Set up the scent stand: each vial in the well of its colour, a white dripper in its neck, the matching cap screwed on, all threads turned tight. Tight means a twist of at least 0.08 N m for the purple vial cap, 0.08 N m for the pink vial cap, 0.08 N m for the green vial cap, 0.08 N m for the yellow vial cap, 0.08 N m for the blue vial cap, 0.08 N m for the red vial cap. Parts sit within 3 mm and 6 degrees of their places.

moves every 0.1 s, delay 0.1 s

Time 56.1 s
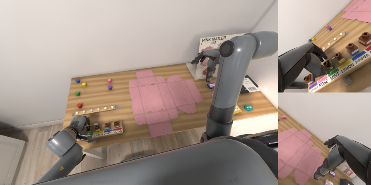C556 R571594349501600500478500597096t517487622i529606623m506607625r482607621e571615271 L428656299497600502518502402031t516477623i526429624m506429624r487458557e399593192

L500493500r500501506
Lm500499500r500501505
Lr500501504
hold
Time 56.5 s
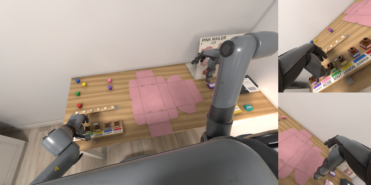C556 R571594349501600500478500597096t517487622i529606623m506607625r482607621e571615271 L428651299497600502518502402038t516480623i526426624m506426624r487460564e397591192

Lt500504501i500495502m500504498r500500501
Lt500513502i501485503m500517488
Lt500523500i502479501m500529468
Lt501527498i503475497m500525459
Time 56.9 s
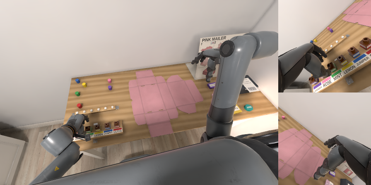C556 R571594350501600500478500597096t517487622i529606623m506607625r482607621e571615271 L428651299497600501518502402045t516488625i527416627m506437618r487460566e398592192

Lt501521497i502482497m500513464
hold
hold
Lm500500497
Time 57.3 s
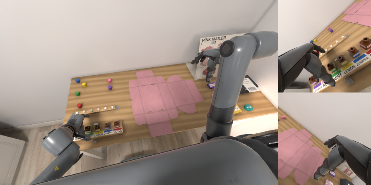C556 R571594349501600500478500597096t517487622i529606623m506607625r482607621e571615271 L428651299497600501518502402070t517512622i529395624m506456577r487460566e398592192

L499500501t499498500i499507501m500500499
L491497508t500493501i499513501
L482495516t500489501i499515499
L471497526t500487500i499512495
L463500533499500499500t500487495i499512488
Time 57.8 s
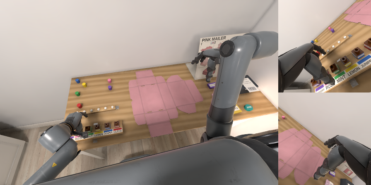C556 R571594350501600500478500597096t517487622i529606623m506607625r482607621e571615271 L424650303497600501518502402058t517506623i528407625m506456575r487460566e395591195

L460505536499499498500t500486488i499512486
L460511536t500487485i499511489
L462518534500500499500t500489489i499510495
L467523530500500499500t500490494i499510498
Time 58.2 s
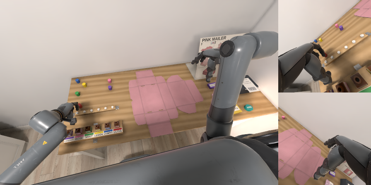C556 R571594349501600500478500597096t517487622i529606623m506607625r482607621e571615271 L408652317499600500519500402032t517488613i527423610m506456575r487460566e390591207

L477525521t500490498i500505500
L486523513t500495499i500504500
L494513505t500498500
L499504501
